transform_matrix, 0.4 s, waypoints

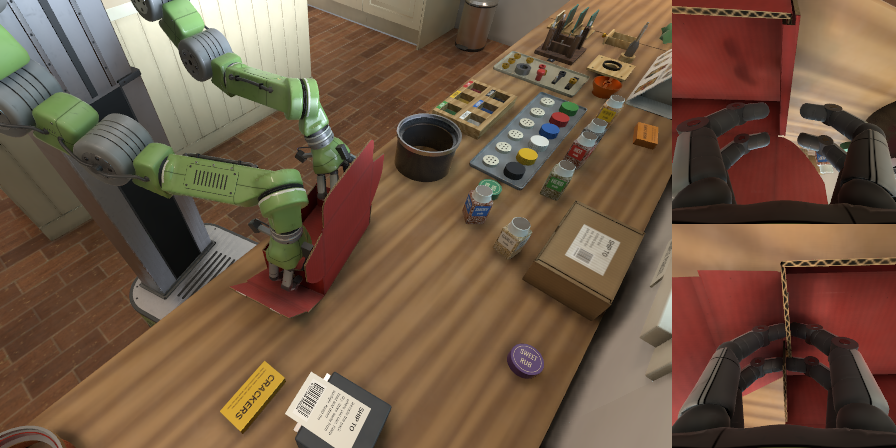R 531 -111 28, 0 -1 -100, 2 100 -1, 0, tips 19 -2 140, 18 12 144, -18 7 130, -18 -7 130. L 554 115 80, 46 0 -89, 0 100 0, 30, tips 19 23 131, 18 -23 130, -18 -23 131, -18 23 131. Base. Camera 813 -455 727, -29 57 -77, 89 46 0
right matrix: -1.000 0.016 -0.002 0.531 0.016 1.000 -0.007 -0.111 0.002 -0.007 -1.000 0.028; gripper: 0.000; thumb: 0.019 -0.002 0.140; index: 0.018 0.012 0.144; middle: -0.018 0.007 0.130; ring: -0.018 -0.007 0.130
left matrix: -0.887 0.001 0.461 0.554 0.003 1.000 0.004 0.115 -0.461 0.005 -0.887 0.080; gripper: 0.030; thumb: 0.019 0.023 0.131; index: 0.018 -0.023 0.130; middle: -0.018 -0.023 0.131; ring: -0.018 0.023 0.131
base: 0.000 0.000 0.000

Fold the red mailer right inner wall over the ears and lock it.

right matrix: -1.000 0.017 -0.001 0.532 0.017 1.000 -0.008 -0.111 0.001 -0.008 -1.000 0.027; thumb: 0.019 0.007 0.134; index: 0.018 0.003 0.142; middle: -0.018 -0.003 0.125; ring: -0.018 0.004 0.124
left matrix: -0.988 0.006 0.156 0.534 0.006 1.000 0.004 0.098 -0.156 0.005 -0.988 0.094; middle: -0.018 -0.023 0.130
